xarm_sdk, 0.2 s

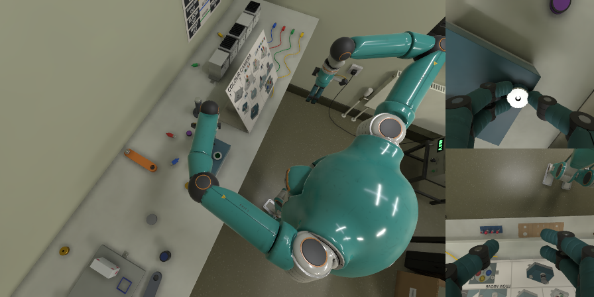R 301 -355 241, -1 0 -100, -25 97 1, 49, tips 0 -34 145, 12 33 147, -12 32 147. L 552 35 86, 0 0 -100, 61 -80 0, 17, tips 0 17 145, 12 -16 146, -12 -17 146. Base. Camera 250 337 969, 24 -31 -92, -77 -64 2
right.set_servo_cartesian([300.5, -354.9, 241.1, 179.6, -0.5, -165.5])
right.set_gripper_position(332)
right.move_thumb(0.0, -33.7, 145.2)
right.move_index(11.5, 32.9, 146.8)
right.move_middle(-11.5, 32.4, 146.6)
left.set_servo_cartesian([551.7, 34.8, 86.0, -179.9, -0.1, 37.2])
left.set_gripper_position(114)
left.move_thumb(0.0, 17.3, 144.5)
left.move_index(11.5, -16.2, 145.8)
left.move_middle(-11.5, -17.2, 146.0)
base.move(0.0, 0.0, 0.0)

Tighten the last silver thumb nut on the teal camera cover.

right.set_servo_cartesian([300.1, -354.8, 240.9, 179.6, -0.5, -165.5])
right.set_gripper_position(335)
right.move_thumb(0.0, -33.9, 145.3)
right.move_index(11.5, 33.3, 146.1)
right.move_middle(-11.5, 32.7, 146.7)
left.set_servo_cartesian([550.0, 33.7, 87.0, -179.9, -0.1, 12.7])
left.set_gripper_position(13)
left.move_thumb(0.0, -10.5, 129.7)
left.move_index(11.5, 5.7, 135.9)
left.move_middle(-11.5, 5.5, 136.0)
base.move(0.1, -0.1, 0.0)
